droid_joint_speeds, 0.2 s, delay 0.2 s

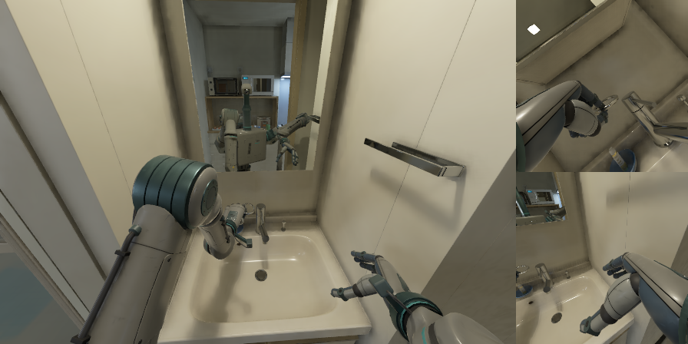R joints 144 56 55 143 39 59 -61, 461 -22 272, 29 64 -71, 95 -30 12, 93, tips 15 -10 122, 21 103 119, 4 105 123, -13 105 119, -28 101 98. L joints 142 4 -18 117 -20 67 -10, 627 369 169, 68 20 -71, -68 -20 -70, 0, tips 18 -52 117, 22 -67 123, 5 -29 83, -8 -26 81, -16 -28 72. Torso joints 697. Camera 132 42 651, 81 42 -42, 46 -89 0

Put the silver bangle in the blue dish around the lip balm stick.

[0.00, 0.00, 0.00, 0.00, 0.00, 0.00, 0.00, 0.00, 0.000, 0.000, 0.000, 0.000, 0.000, 0.000, 0.000, 0.000, 0.000, 0.000, 0.000, 0.000, 0.000, 0.000, 0.000, -0.43, 0.27, -0.09, -0.41, -0.13, 0.07, 0.08, 1.00, 0.000, 0.000, 0.000, 0.000, 0.000, 0.000, 0.000, 0.000, 0.000, 0.000, 0.000, 0.000, 0.000, 0.000, 0.000, 0.000]
